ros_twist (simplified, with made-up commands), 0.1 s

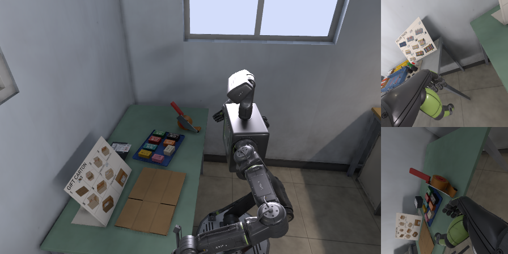R 80 -539 170, 71 71 3, 54 -51 -66, 55, tips 15 12 124, 21 81 125, 4 81 125, -12 81 122, -27 84 109. L 407 594 158, 1 1 -100, -97 -25 -1, 46, tips 15 -16 124, 21 -78 125, 4 -78 125, -13 -77 121, -27 -79 109. Base. Camera 295 1065 1177, -1 -82 -57, -100 2 -1

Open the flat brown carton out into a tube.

right_twist: {linear: {x: 0.006, y: -0.001, z: -0.001}, angular: {x: 0.00, y: 0.00, z: 0.00}}
right_gripper: {position: 0.055}
right_thumb: {thumb_x: 0.000, thumb_y: 0.000, thumb_z: 0.000}
right_index: {index_x: 0.000, index_y: 0.000, index_z: 0.000}
right_middle: {middle_x: 0.000, middle_y: 0.000, middle_z: 0.000}
right_ring: {ring_x: 0.000, ring_y: 0.000, ring_z: 0.000}
right_little: {little_x: 0.000, little_y: 0.000, little_z: 0.000}
left_twist: {linear: {x: 0.006, y: -0.001, z: -0.002}, angular: {x: 0.00, y: 0.00, z: 0.00}}
left_gripper: {position: 0.046}
left_thumb: {thumb_x: 0.000, thumb_y: 0.000, thumb_z: 0.000}
left_index: {index_x: 0.000, index_y: 0.000, index_z: 0.000}
left_middle: {middle_x: 0.000, middle_y: 0.000, middle_z: 0.000}
left_ring: {ring_x: 0.000, ring_y: 0.000, ring_z: 0.000}
left_little: {little_x: 0.000, little_y: 0.000, little_z: 0.000}
cmd_vel: {linear: {x: 0.062, y: 0.095}, angular: {z: -0.22}}
